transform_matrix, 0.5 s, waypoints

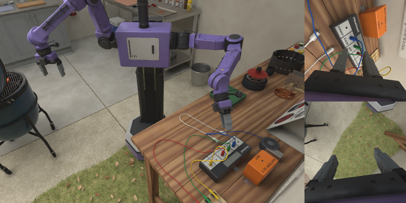R 391 -465 1097, 0 0 -100, 0 100 0, 94. L 600 455 982, 58 25 -78, 79 6 61, 39. Base. Camera 1211 201 1644, -75 -11 -65, -12 99 -3
right matrix: -1.000 0.000 0.000 0.391 0.000 1.000 0.000 -0.465 0.000 0.000 -1.000 1.097; gripper: 0.094
left matrix: -0.201 0.791 0.578 0.600 0.966 0.063 0.251 0.455 0.162 0.609 -0.777 0.982; gripper: 0.039
base: 0.000 0.000 0.000

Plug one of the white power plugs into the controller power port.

right matrix: -1.000 0.001 0.001 0.392 0.001 1.000 0.000 -0.466 -0.001 0.000 -1.000 1.096
left matrix: 0.248 0.795 0.554 0.586 0.685 -0.548 0.480 0.435 0.685 0.261 -0.681 0.950; gripper: 0.049
base: 0.001 0.000 0.000
